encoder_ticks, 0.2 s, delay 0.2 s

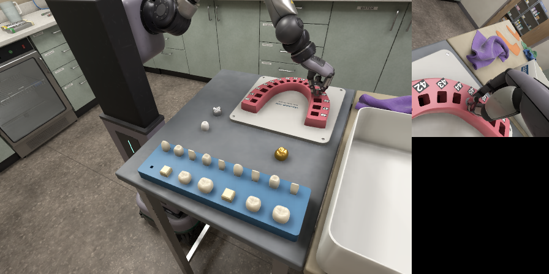R joints 145 33 -82 112 -65 23 86, 122 -619 56, 0 0 -100, 6 -100 0, 1, tips 11 30 104, 13 48 105, 6 38 53, -8 35 47. Torso joints 771. Base. Camera -553 -708 477, 58 46 -67, 52 -84 -13
3693,2427,1120,3328,1309,2315,3029,1,11,30,104,13,48,105,6,38,53,-8,35,47,771,0,0,2048

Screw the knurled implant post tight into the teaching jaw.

3762,2456,1283,3191,1560,1688,3291,0,16,44,100,15,36,101,6,38,53,-8,36,47,771,0,0,2048
